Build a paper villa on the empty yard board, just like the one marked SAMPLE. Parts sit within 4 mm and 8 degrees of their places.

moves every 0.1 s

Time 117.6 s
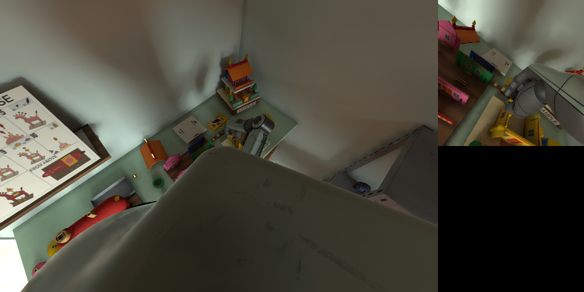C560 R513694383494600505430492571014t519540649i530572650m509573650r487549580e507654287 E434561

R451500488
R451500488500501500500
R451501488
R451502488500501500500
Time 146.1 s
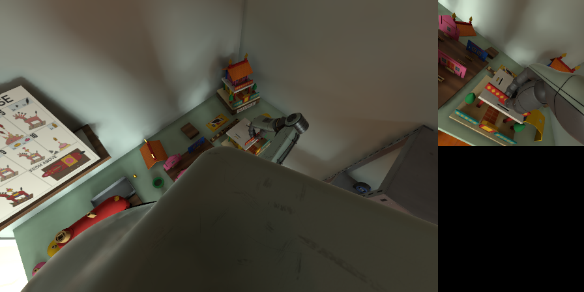C560 R547687380494600504431493572000t520548648i530566650m508565650r486552567e522647292 E434561

R507508505
R501503501
hold
hold
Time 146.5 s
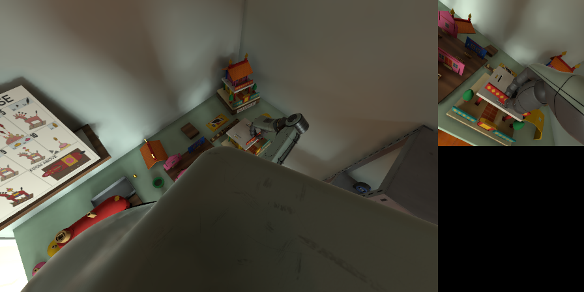C560 R548689381494600505431492572000t520548649i530566650m508565650r486552567e524646293 E434561

hold
R499502500500498499500
R499503500499497499500
R499504500499497499500
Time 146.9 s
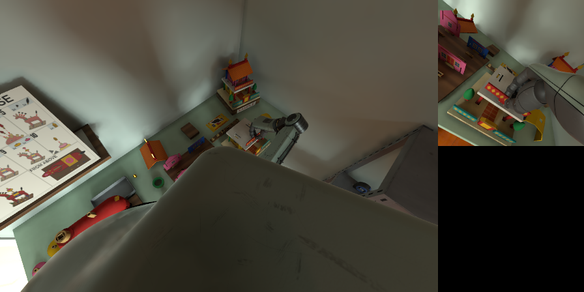C560 R548690381495600504429494570000t520548648i530566650m508565650r486552567e524645294 E434561

R500504500
R500504500
R500505500
R500505500
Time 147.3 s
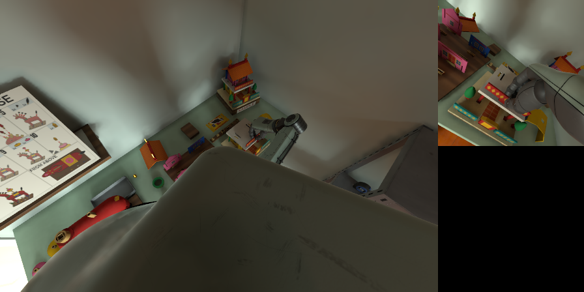C560 R548692381496600504428494569000t520548648i530566650m508565650r486552567e524645294 E434561

R500505500
R500504500
R500504499
hold
